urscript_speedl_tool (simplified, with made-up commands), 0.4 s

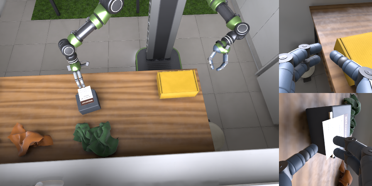R -342 954 472, 27 58 -77, 19 -82 -54, 25, tips 0 -22 145, 12 21 147, -12 20 147. L 451 863 543, -23 53 -81, -96 0 27, 14, tips 0 16 146, 12 -15 147, -12 -15 147. Base. Camera 1040, 1 92 40, 100 -1 0

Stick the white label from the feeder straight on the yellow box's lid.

right: speedl(in_tool([0.010, 0.003, 0.020, 0.00, 0.00, 0.00]), a=5)
right: rq_move(218)
right: set_thumb([0.000, 0.009, -0.001])
right: set_index([0.000, -0.007, -0.001])
right: set_middle([0.000, -0.010, -0.001])
left: speedl(in_tool([0.000, 0.000, 0.000, 0.00, 0.00, 0.00]), a=5)
left: rq_move(226)
left: set_thumb([0.000, 0.000, 0.000])
left: set_index([0.000, 0.000, 0.000])
left: set_middle([0.000, 0.000, 0.000])
set_base([0.000, 0.000, 0.000])
